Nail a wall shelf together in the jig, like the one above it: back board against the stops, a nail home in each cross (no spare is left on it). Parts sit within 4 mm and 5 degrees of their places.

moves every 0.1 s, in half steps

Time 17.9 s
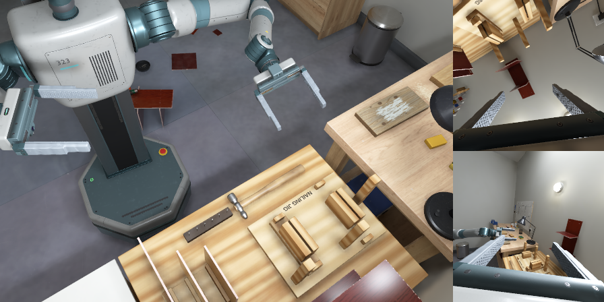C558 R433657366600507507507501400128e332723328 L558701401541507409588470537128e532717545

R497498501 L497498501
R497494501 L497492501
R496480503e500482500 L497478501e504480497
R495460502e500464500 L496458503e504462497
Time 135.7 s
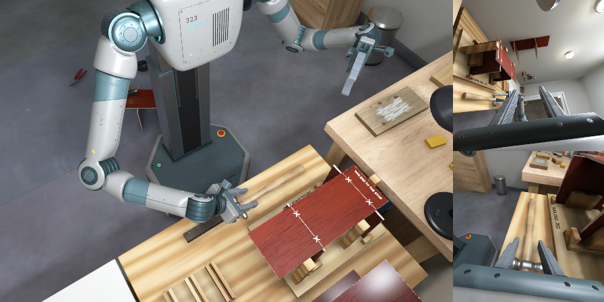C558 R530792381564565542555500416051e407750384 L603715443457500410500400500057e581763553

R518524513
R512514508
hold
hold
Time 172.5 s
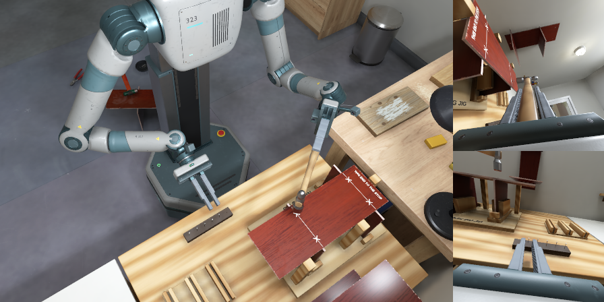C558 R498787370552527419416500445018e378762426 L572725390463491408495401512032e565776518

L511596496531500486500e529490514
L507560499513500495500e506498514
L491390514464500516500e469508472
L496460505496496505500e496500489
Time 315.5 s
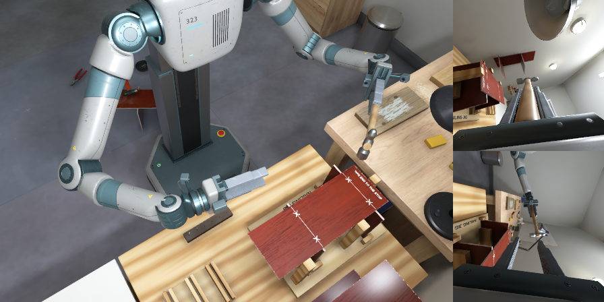C558 R533720365592500540500400500050e397740377 L617712419464476410504403524032e593760541

L488498506494500499500
L489524504502500496500e498496513
L505654489540500481500e526468543
L520754481569498471500e550446553
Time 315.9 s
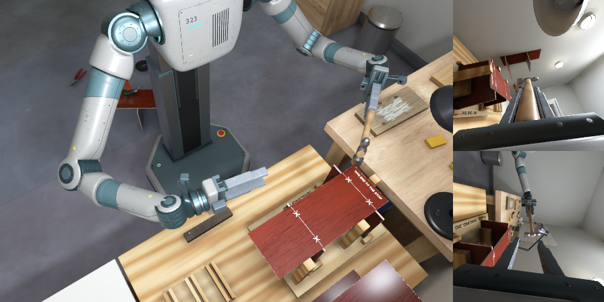C558 R532720365592500540500400500050e397740377 L617725418463489408498401512032e593759545

L510612494528500489500e518480522
L490402515467500513500e475528473
L491462505494498504500e498504499
L506596496532500484500e529472514
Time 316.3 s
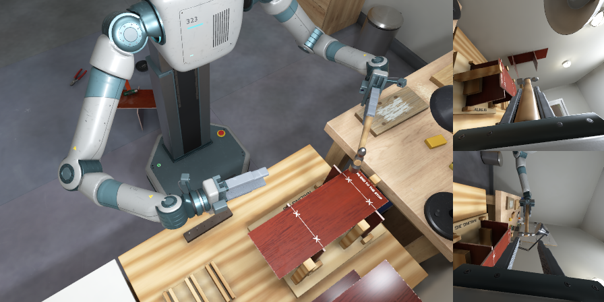C558 R533720365592500540500400499050e397740377 L617728417463493407496400509032e595757547

L500558500513502495500e505494503
L492390516464500516500e471530468
L496460505494498504500e500500500
L509596495529500485500e528472511
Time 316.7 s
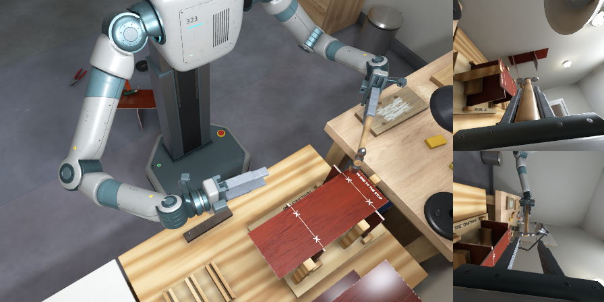C558 R533720365592500540500400500050e397740377 L617728418463493407496400509032e595757547

L501558498512502497500e504498502
L490388515464500516500e471534468
L494458504494498504500e500502500
L508594497529500485500e528474511
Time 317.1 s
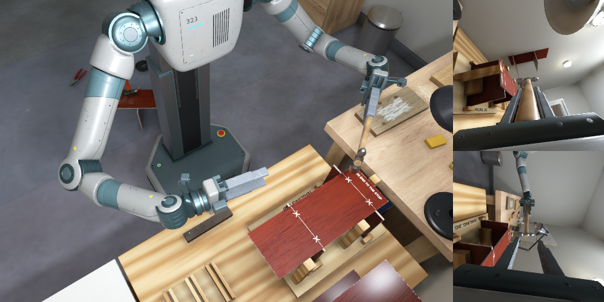C558 R533720365592500540500400499050e397740377 L617728417463494407496400509032e595757547

L502558501511502496500e504496502
L490388515464500516500e471532468
L494460504493498505500e498502499
L508594497529502485500e526474510
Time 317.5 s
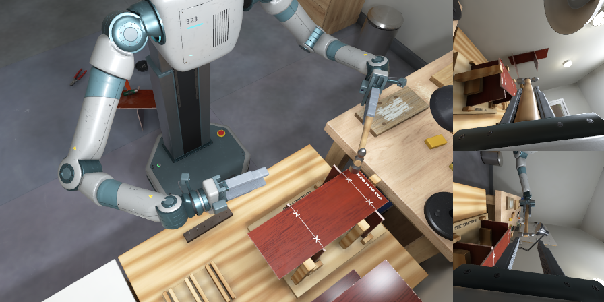C558 R533720365592500540500400500050e397740377 L617728417463494407496400509032e596756547

L500558500512502497500e502498501
L488362516456500519500e466538459
L479302521448498524500e465538461
L483336521e474530461
